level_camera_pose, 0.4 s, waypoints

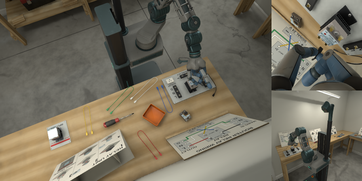R 296 1012 457, 18 73 -66, 95 6 32, 0, tips 0 -9 156, -24 0 99, 0 10 156, -126 0 136. Base. Camera 1996, -7 92 38, 100 7 0
R574753364518573434595506532000t500500500i500500500m500500500r500500500 B500500500

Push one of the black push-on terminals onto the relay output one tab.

R574755364518573434595506532000t500511494i500500501m500489494r500500499
